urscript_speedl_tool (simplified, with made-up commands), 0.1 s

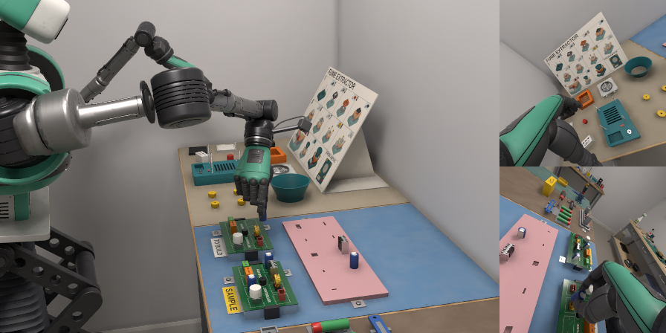R 5 530 1166, 0 100 0, -20 0 -98, 5, tips 15 33 124, 16 60 125, 7 45 63, -10 42 56, -22 42 51. L -190 389 1623, 0 100 0, -95 0 -32, 96, tips 15 12 123, 21 -106 124, 4 -106 125, -13 -107 122, -28 -104 102. Base. Camera 622, -1 35 94, 100 4 0

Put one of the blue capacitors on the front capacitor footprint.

right: speedl(in_tool([-0.063, 0.038, 0.004, -0.02, -0.03, 1.54]), a=5)
right: rq_move(255)
right: set_thumb([0.000, 0.000, 0.000])
right: set_index([0.000, 0.000, 0.000])
right: set_middle([0.000, 0.000, 0.000])
right: set_ring([0.000, 0.000, 0.000])
right: set_little([0.000, 0.000, 0.000])
left: speedl(in_tool([0.000, 0.000, 0.000, 0.00, 0.00, 0.00]), a=5)
left: rq_move(0)
left: set_thumb([0.000, 0.000, 0.000])
left: set_index([0.000, 0.000, 0.000])
left: set_middle([0.000, 0.000, 0.000])
left: set_ring([0.000, 0.000, 0.000])
left: set_little([0.000, 0.000, 0.000])
set_base([0.000, 0.000, 0.00])
